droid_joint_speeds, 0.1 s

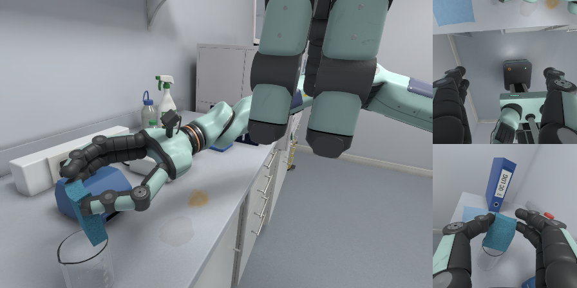R joints 5 70 40 67 40 27 -49, 809 212 1094, 36 92 -16, 91 -30 30, 39, tips 0 -31 177, 15 30 178, -15 31 178. L joints -19 16 1 80 -55 110 76, 536 189 1265, 0 0 -100, 0 -100 0, 152, tips 0 92 177, 15 -91 178, -15 -91 178. Torso joints 528. Camera 530 399 1290, 36 -85 -38, -91 -41 5

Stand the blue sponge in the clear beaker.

[0.08, 0.13, 0.29, 0.08, 0.25, -0.40, -0.10, 0.76, 0.000, 0.000, 0.000, 0.000, 0.000, 0.000, 0.000, 0.000, 0.000, 0.00, 0.00, 0.00, 0.00, 0.00, 0.00, 0.00, 0.00, 0.000, 0.000, 0.000, 0.000, 0.000, 0.000, 0.000, 0.000, 0.000, 0.001]
